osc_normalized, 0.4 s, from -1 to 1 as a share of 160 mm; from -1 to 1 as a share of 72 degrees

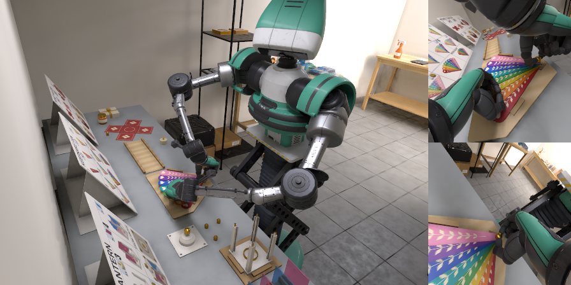R 298 -96 26, 1 -1 -100, -90 -43 -1, 3, tips 18 33 106, 18 59 107, 7 43 69, -10 41 61, -21 40 56. L 422 -34 11, -27 -22 -94, -19 97 -17, 0, tips 18 -38 106, 19 -56 108, 6 -43 74, -10 -40 66, -21 -39 60. Base. Camera 800 742 747, -47 -73 -49, -86 51 6

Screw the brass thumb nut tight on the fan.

[0.008, 0.002, 0.002, -0.002, -0.002, -0.607, 1.00, 0.000, 0.000, 0.000, 0.000, 0.000, 0.000, 0.000, 0.000, -0.023, 0.001, 0.005, -0.025, -0.004, 0.008, -0.022, 0.000, 0.000, 0.000, 0.000, 0.000, 0.000, 0.99, 0.000, 0.000, 0.000, 0.000, 0.000, 0.000, 0.000, 0.000, 0.000, 0.000, 0.000, 0.000, 0.000, 0.000, 0.000, 0.000, 0.000, 0.000]
